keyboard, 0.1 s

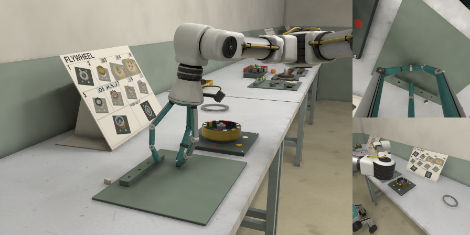R 1 337 841, -14 99 -2, -38 -7 -92, 33, tips 0 -11 200, 8 5 200, -40 24 199. Base. Camera 356, 0 26 96, 100 0 0

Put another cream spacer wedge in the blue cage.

> x2
